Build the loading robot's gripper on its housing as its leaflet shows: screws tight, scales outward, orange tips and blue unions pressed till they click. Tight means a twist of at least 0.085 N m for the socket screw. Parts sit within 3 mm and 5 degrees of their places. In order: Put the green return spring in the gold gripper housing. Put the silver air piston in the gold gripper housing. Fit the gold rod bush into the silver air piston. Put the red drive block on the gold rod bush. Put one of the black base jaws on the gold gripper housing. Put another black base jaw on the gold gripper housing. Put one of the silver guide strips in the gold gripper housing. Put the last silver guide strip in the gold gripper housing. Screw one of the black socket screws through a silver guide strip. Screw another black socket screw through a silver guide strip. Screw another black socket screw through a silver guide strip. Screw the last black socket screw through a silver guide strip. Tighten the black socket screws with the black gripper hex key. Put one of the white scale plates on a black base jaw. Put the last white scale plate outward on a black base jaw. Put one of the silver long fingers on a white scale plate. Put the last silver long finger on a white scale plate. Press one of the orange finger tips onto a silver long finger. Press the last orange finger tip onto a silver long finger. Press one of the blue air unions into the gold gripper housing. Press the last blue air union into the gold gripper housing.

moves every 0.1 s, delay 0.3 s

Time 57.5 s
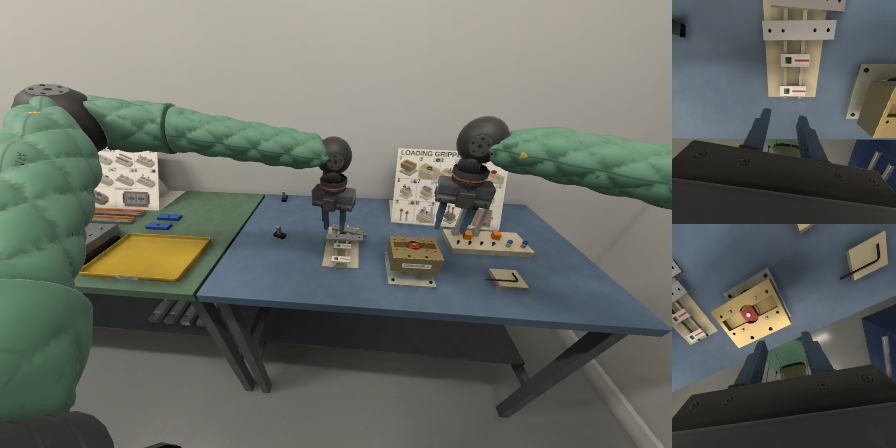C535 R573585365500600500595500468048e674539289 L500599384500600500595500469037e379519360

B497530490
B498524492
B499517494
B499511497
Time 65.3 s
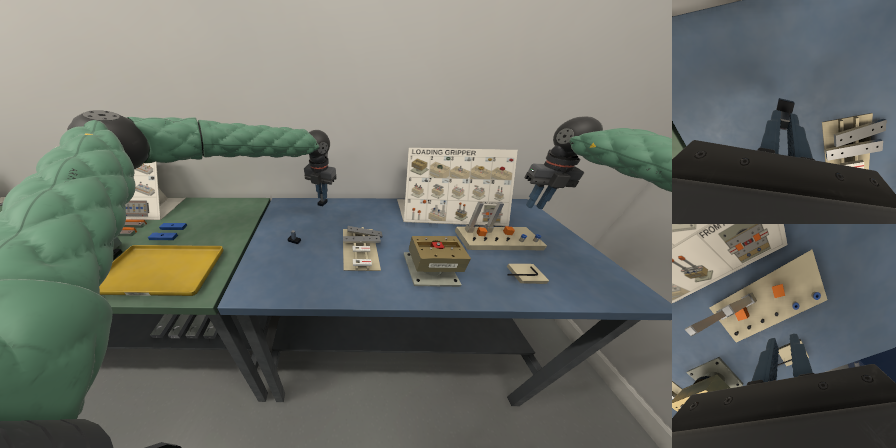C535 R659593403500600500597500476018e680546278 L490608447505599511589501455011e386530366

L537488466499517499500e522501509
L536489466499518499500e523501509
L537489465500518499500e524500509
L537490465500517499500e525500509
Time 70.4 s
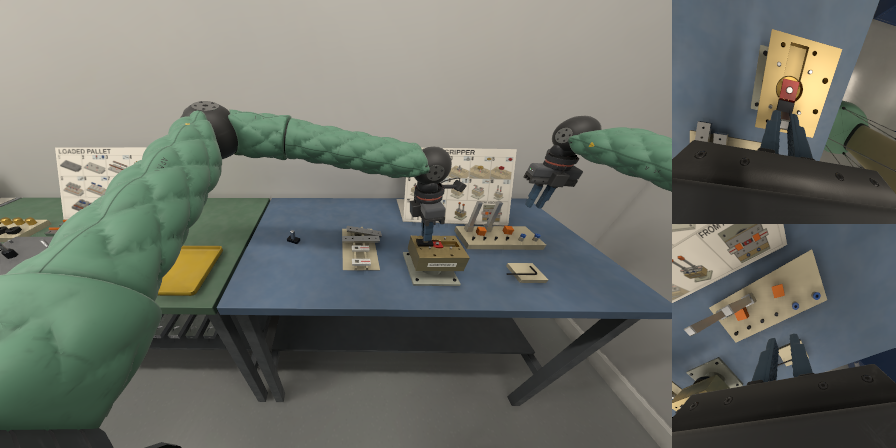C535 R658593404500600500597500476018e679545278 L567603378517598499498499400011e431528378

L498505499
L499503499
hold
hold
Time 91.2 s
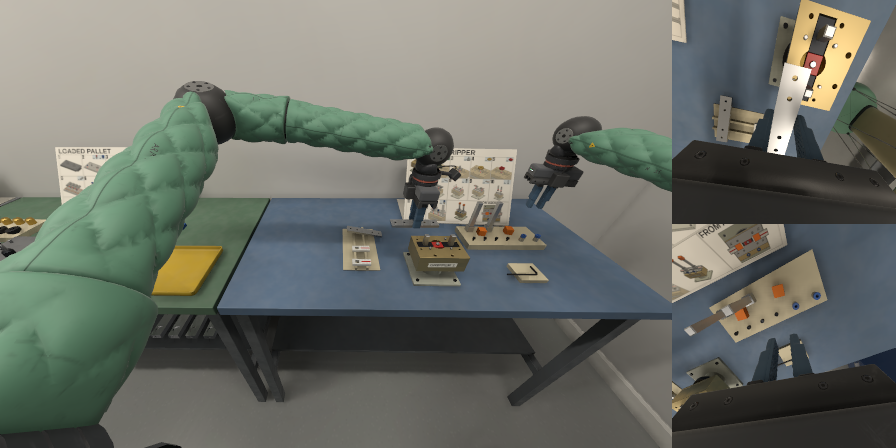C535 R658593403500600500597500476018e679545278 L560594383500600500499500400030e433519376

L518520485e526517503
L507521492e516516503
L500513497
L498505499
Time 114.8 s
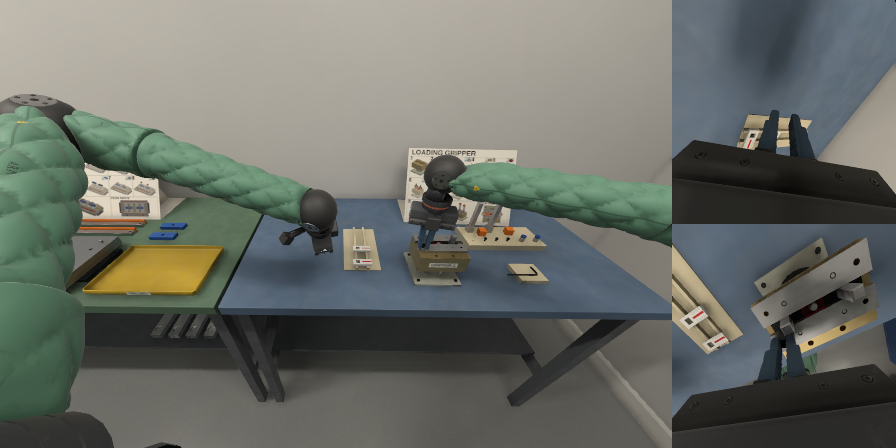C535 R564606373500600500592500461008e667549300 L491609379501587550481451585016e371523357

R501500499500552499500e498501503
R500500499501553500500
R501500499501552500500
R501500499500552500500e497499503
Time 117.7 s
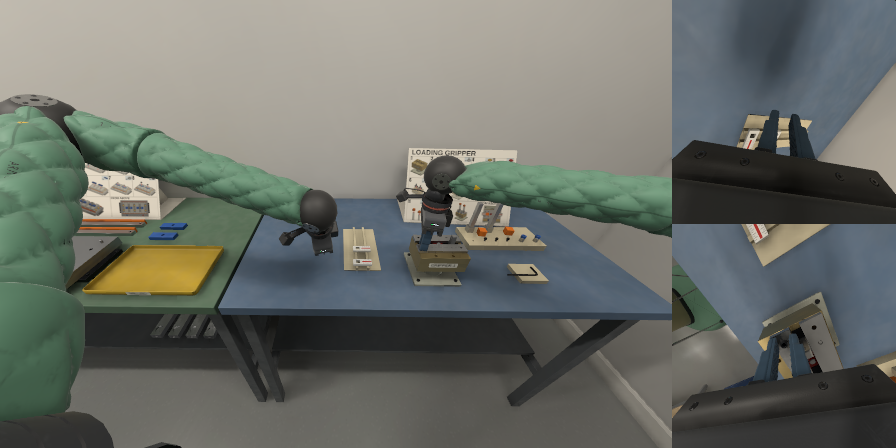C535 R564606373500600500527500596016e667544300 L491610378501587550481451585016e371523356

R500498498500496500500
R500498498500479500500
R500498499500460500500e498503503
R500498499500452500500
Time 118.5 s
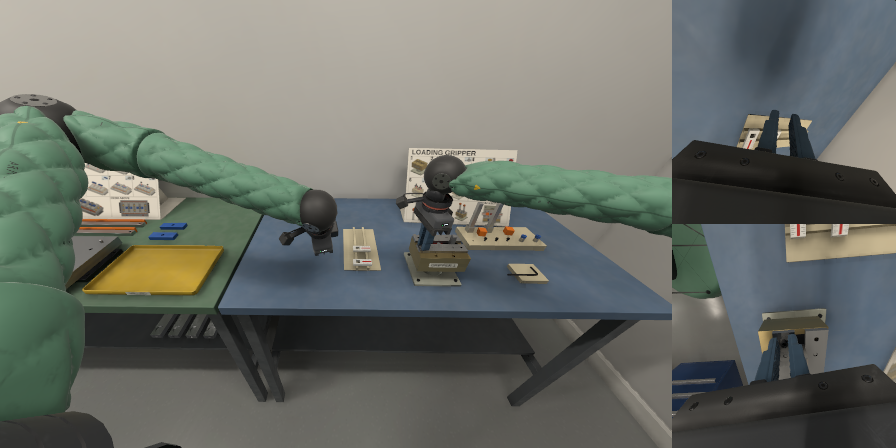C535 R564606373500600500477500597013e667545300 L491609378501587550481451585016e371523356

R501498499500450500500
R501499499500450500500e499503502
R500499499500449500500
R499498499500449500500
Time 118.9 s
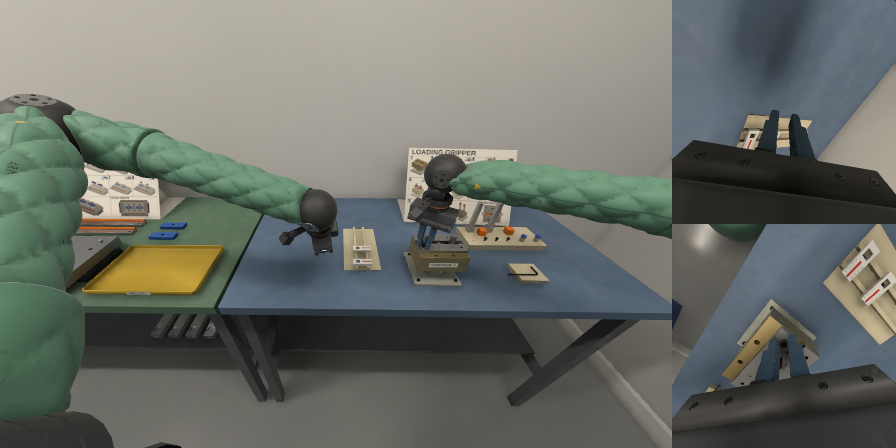C535 R564605373500600500415500553013e667546300 L491609378501587550481451585016e371523356

R500499499500450500500
R500498499500450500500e498503503
R500498499500450500500
R500498499500449500500
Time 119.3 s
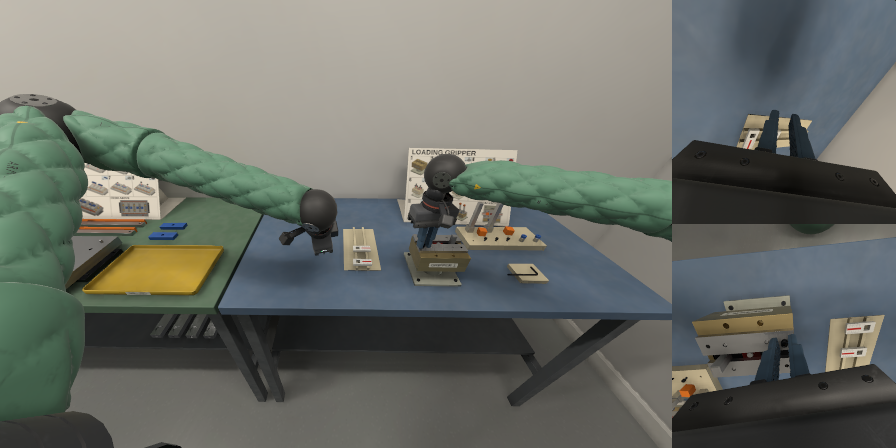C535 R564606373500600500402500479013e667547300 L491609378501587550481451585016e371523356

R500499499500450500500e498505503
R500499499499449500500
R500499498499450500500
R500499498500451500500e499504502
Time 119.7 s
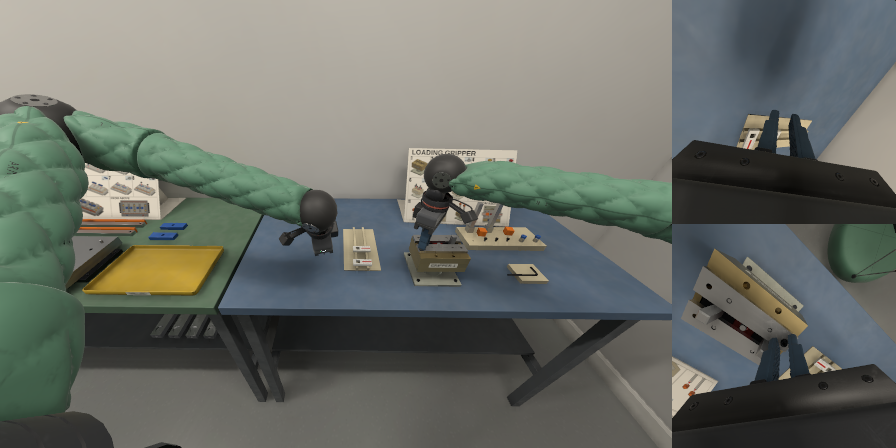C535 R564606373500600500445500417013e667548300 L491610378501587550481451585016e371523356

R500499499500450500500
R500499499500450500500
R500499499500449500500e499504502
R500498499500449500500
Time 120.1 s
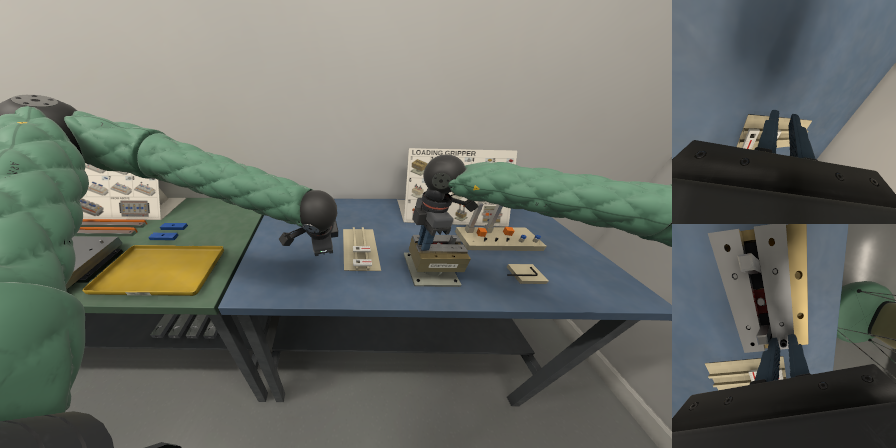C535 R564606372500600500519500402013e667549300 L491610378501587550481451585016e371523356

R500498499500449500500
R500499499499450500500e498504503
R500499499499450500500
R500498499500449500500
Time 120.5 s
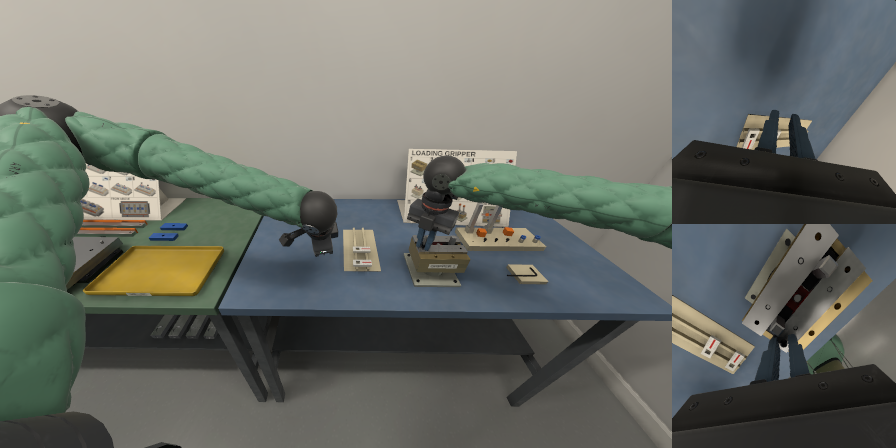C535 R564607373500600500583500444013e667550300 L491610378501587550481451585016e371523357

R500498499500453500500e499503502
R500499499500471500500
R500499499
hold
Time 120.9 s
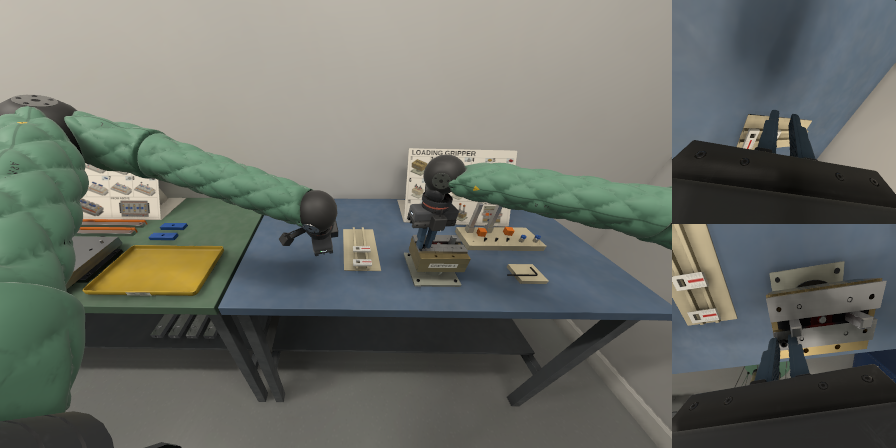C535 R564606373500600500599500517013e667551300 L491610378501587550481451585016e371523356

R500499499500500500500
hold
hold
R500498498500500500487
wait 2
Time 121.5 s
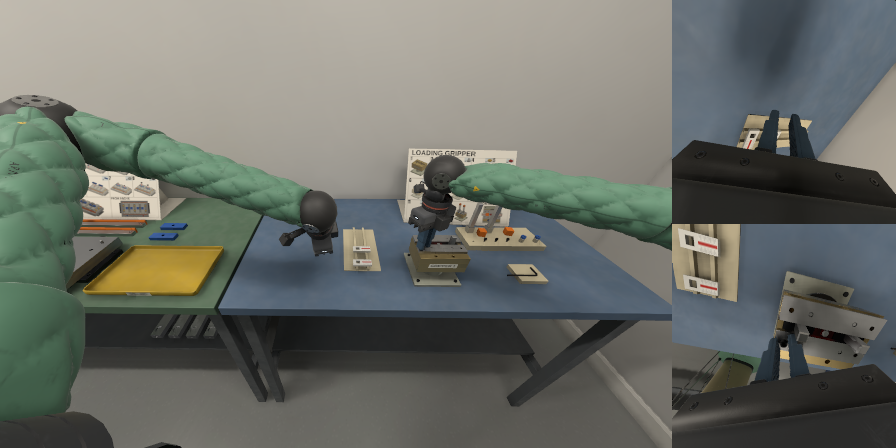C535 R564606373500600500591500542013e667551300 L491610378501587550481451585016e371523356

R500499499
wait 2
R500499499500504500500
R500499499500522500500
R500499499501540500500e497500503
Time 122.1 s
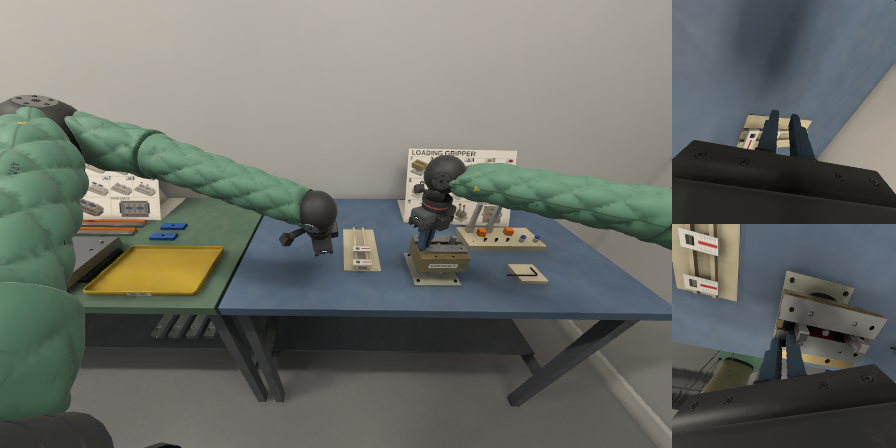C535 R564606373500600500591500542008e667551300 L491610378501587550481451585016e371523357

R500499499501548500500
R500499499500550500500
R500499499500551500500e498500503
R501499499501550500500
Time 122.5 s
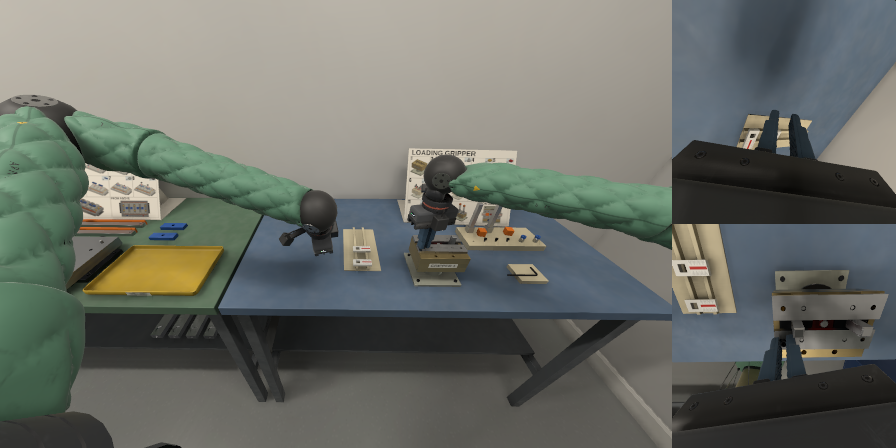C535 R564605373500600500599500510008e667549300 L491609378501587550481451585016e371523356

R501499499501550500500
R501499499500550500500e499501502
R501499499500550500500
R501499499500550500500
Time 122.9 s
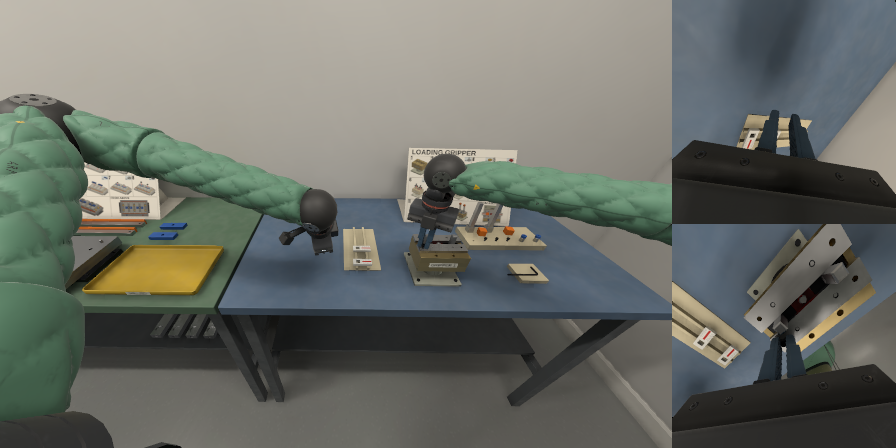C535 R564606373500600500578500438008e667549300 L491609379501587550481451585016e371523356

R501499499500550500500e497499503
R501499499500551499500
R501499499500551499500
R501499499501551499500
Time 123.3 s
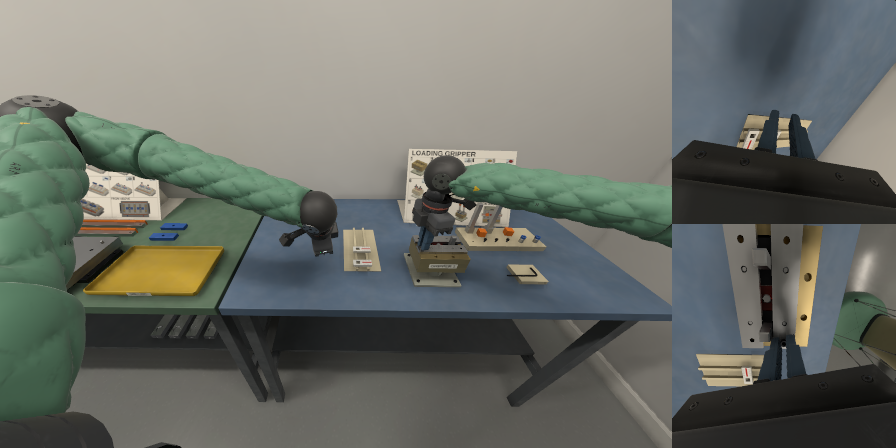C535 R564606373500600500513500401008e667550300 L491610378501587550481451585016e371523357

R501499499501550500500
R501499498500550500500e497498503
R501499498500551500500
R501499498500550499500
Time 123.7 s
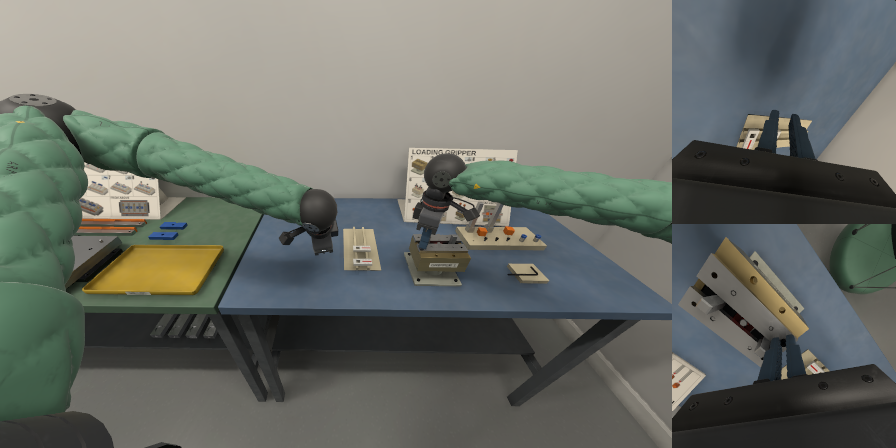C535 R564605373500600499448499415008e667548300 L491609378501587550481451585016e371523356

R501499498500549499500
R500499498500551500500e498500503
R500499498500551500500
R500499498500550500500
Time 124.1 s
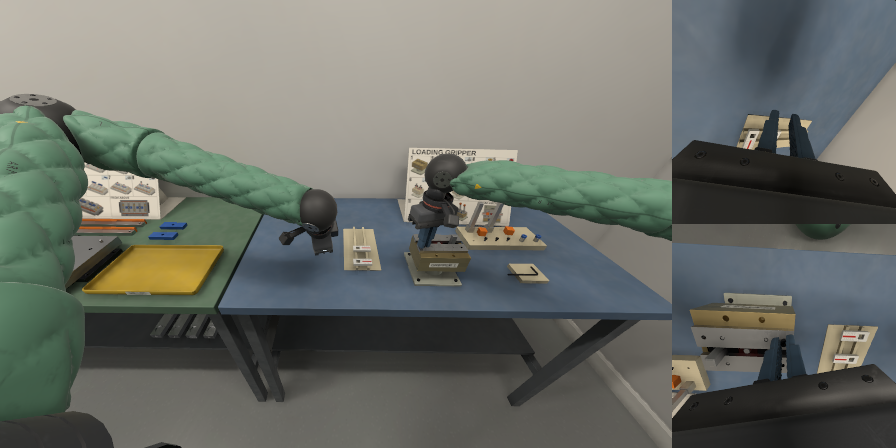C535 R564606373500600500401500484008e667547300 L491609378501587550481451585016e371523356

R500499498500550500500e497499503
R500499498500551500500
R500499498500551500500
R500499499500550500500
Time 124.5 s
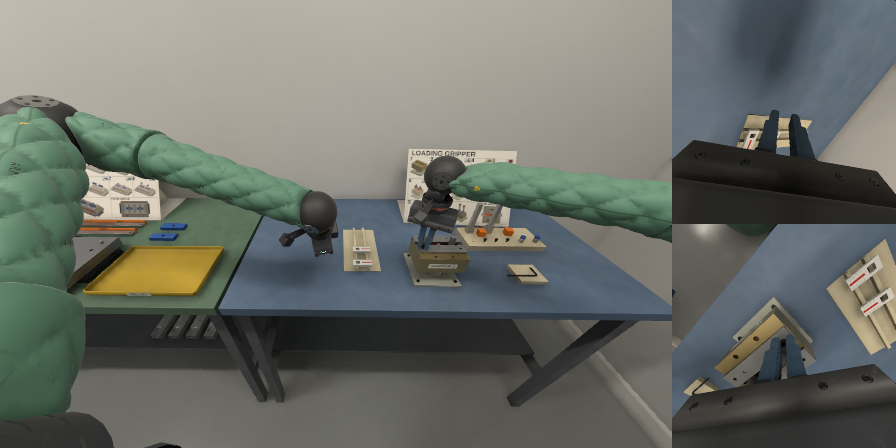C535 R564607373499600500418499558008e667547300 L491610378501587550481451585016e371523357

R500499499500550500500e498499503
R500499499500547500500
R500499499500528500500
R500499499500510500500
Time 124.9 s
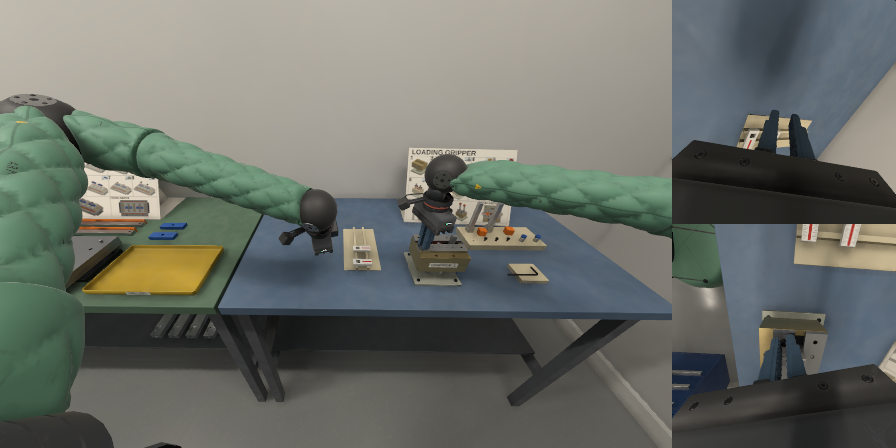C535 R564606373500600500483500598008e667545300 L491609378501587550481451585016e371523356

hold
hold
R500499499500500500510
R500499499500500500505
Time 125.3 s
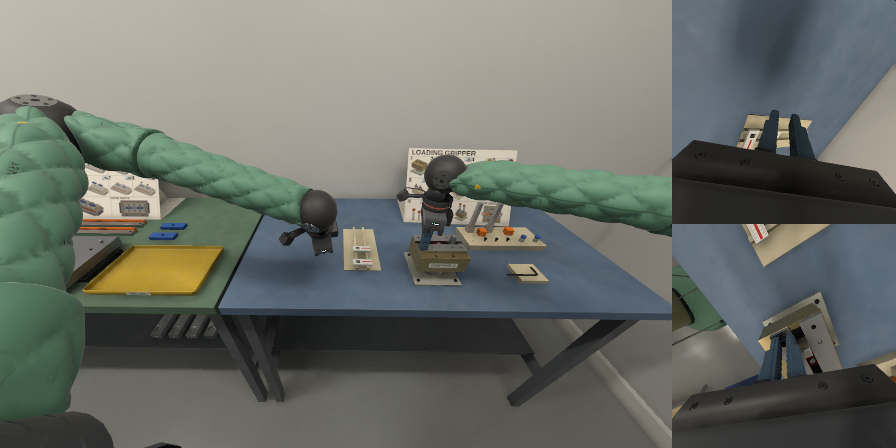C535 R564606373500600500527500596008e667544300 L491610378501587550481451585016e371523356

hold
hold
hold
hold
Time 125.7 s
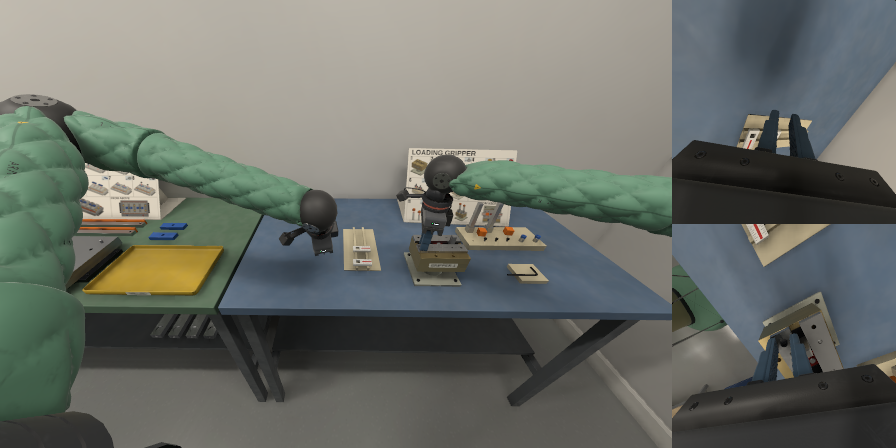C535 R564606373500600500527500596018e667544300 L491610378501587550481451585016e371523356

R500498498500488500500
R500498498500468500500
R500499499500454500500e498503503
R500499499500449500500
R500499499500451500500
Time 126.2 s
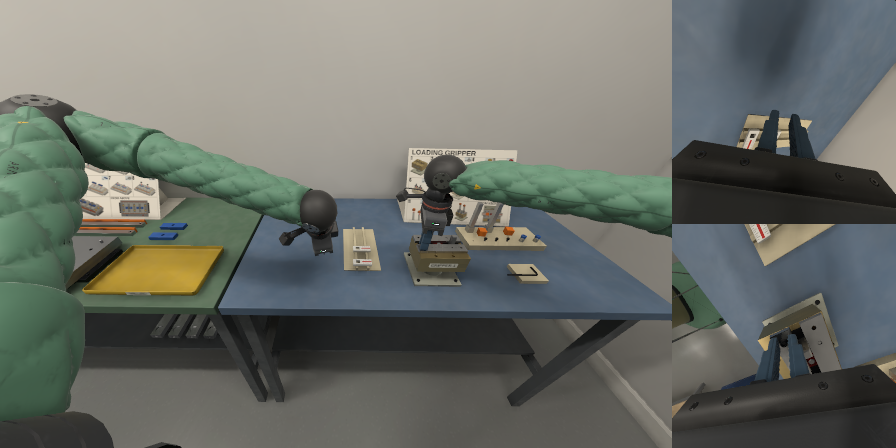C535 R564606373500600500520500598013e667545300 L491610378501587550481451585016e371523356

R500499499500450500500
R500499499500449500500e498502503
R500499499500449500500
R500498499500450500500
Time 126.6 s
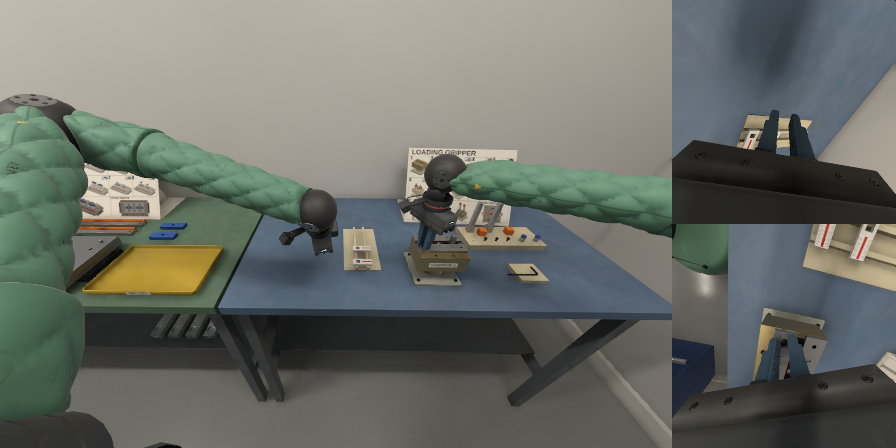C535 R564606373500600500450500587013e667545300 L491609378501587550481451585016e371523356

R500499498500450500500
R500499499500450500500e497504504
R500498499500449500500
R500498499500450500500
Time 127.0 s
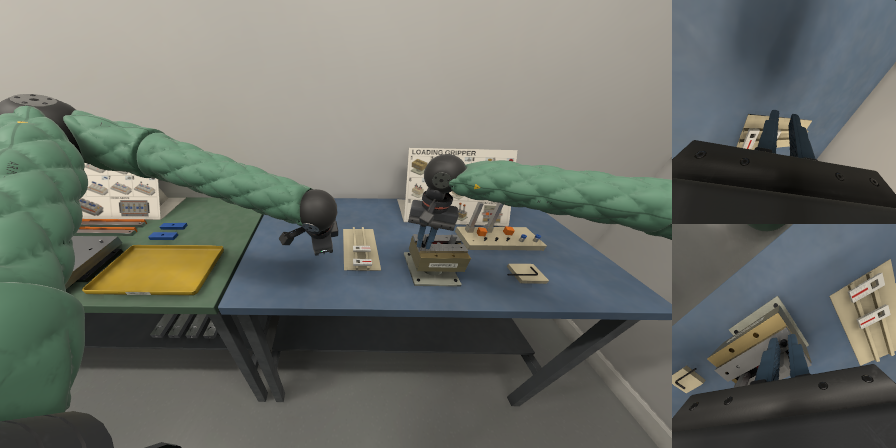C535 R564606373500600500404500526013e667546300 L491609378501587550481451585016e371523356

R501499499500449500500e499505502
R501499499500449500500
R500498499500449500500
R500499499500451500500e499503502
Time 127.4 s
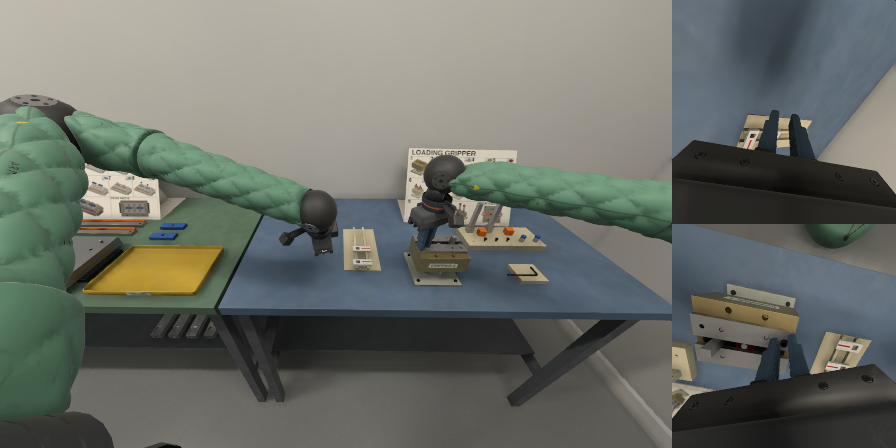C535 R564606373500600500408500460013e667548300 L491610378501587550481451585016e371523356

R500499499499450500500
R500499499499449500500
R500499499500451500500
R500499498500450500500e499504502
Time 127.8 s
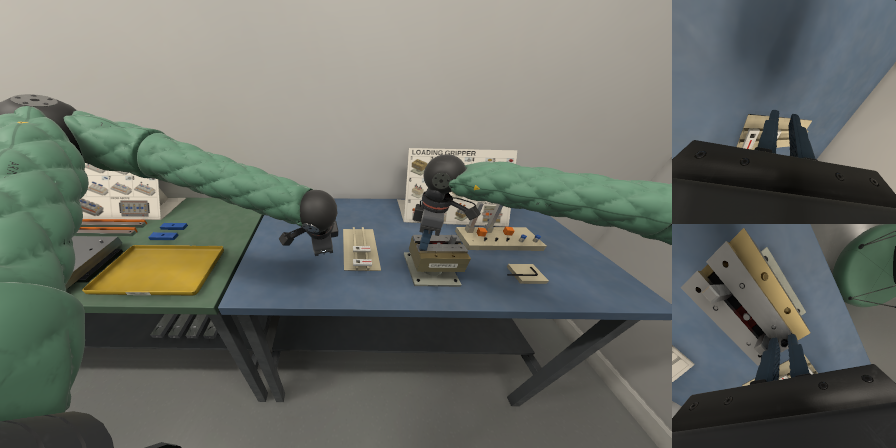C535 R564606373500600500462500408013e667548300 L491610378501587550481451585016e371523356

R500498498500449500500
R500498499500450500500
R500499499499449500500e498503503
R500498499499450500500
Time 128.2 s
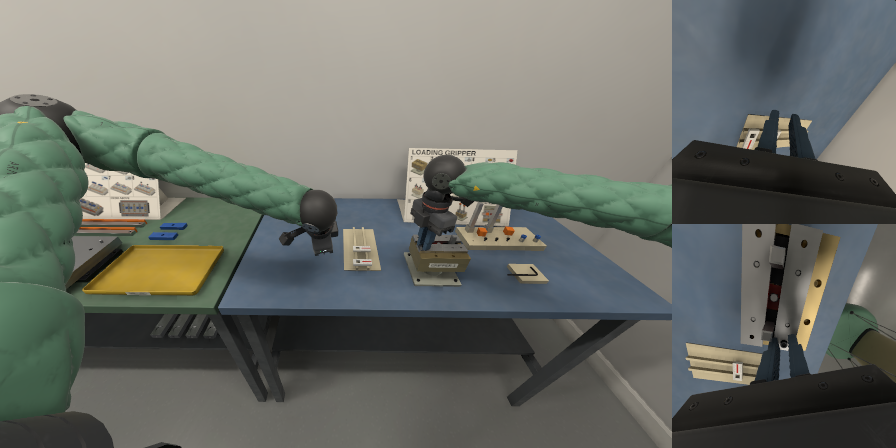C535 R564606373501600500547500412013e667549300 L491610378501587550481451585016e371523356

R500498499500449500500
R500499499500450500500e499505502
R500499499500450500500
R500498499500462500500
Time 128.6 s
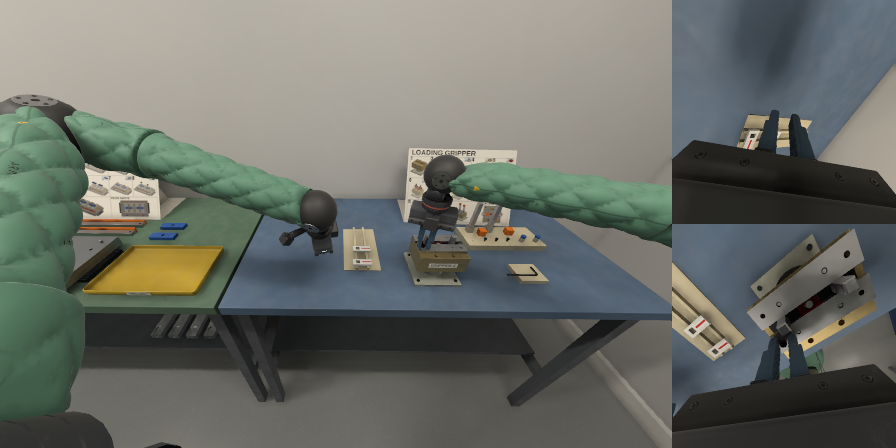C535 R564606373500600500595500470013e667550300 L491610378501587550481451585016e371523356

R500498499500481500500
hold
hold
R500499499500500500487
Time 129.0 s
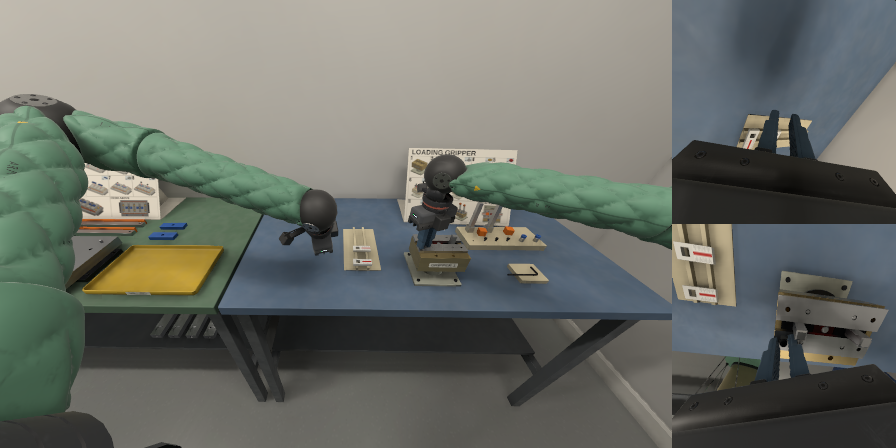C535 R564606373500600500594500533013e667551300 L491609378501587550481451585016e371523356

hold
hold
R500499499
hold
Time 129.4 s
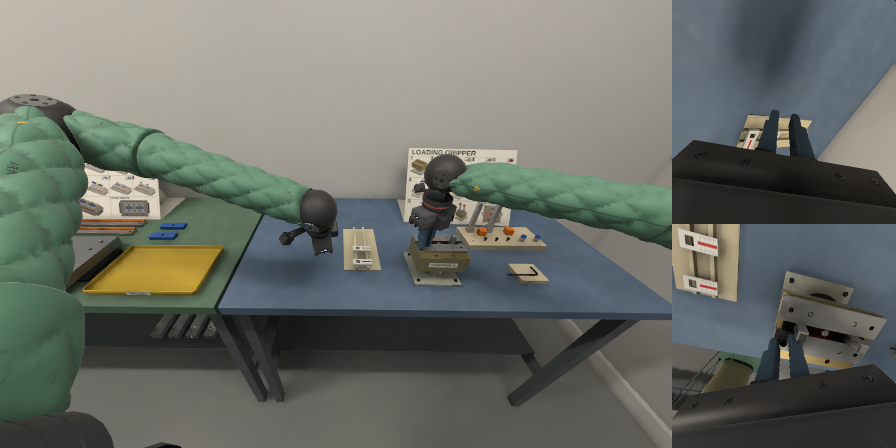C535 R564606373500600500591500542013e667551300 L491609378501587550481451585016e371523356

hold
R500499499500504500500e499499502
R500499499500522500500e499499502
R500499499500541500500
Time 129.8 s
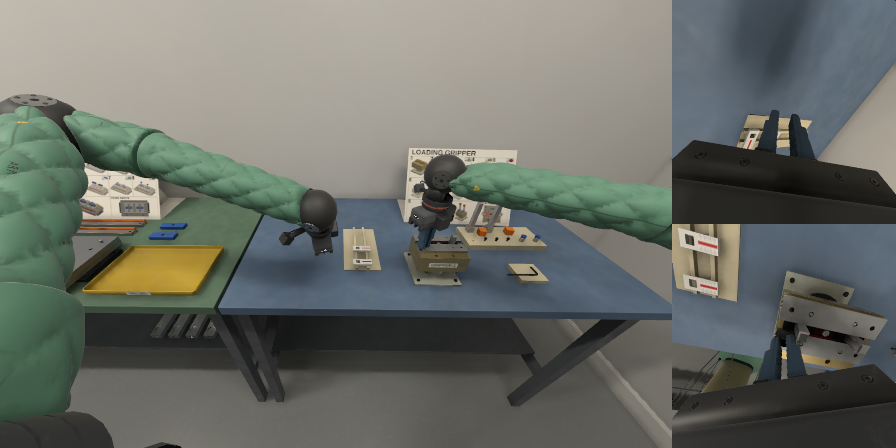C535 R564606373500600500591500542008e667551300 L491609378501587550481451585016e371523356

R500499499500549500500
R500499499500550500500e499501502
R500499499501550500500
R501499499501551500500
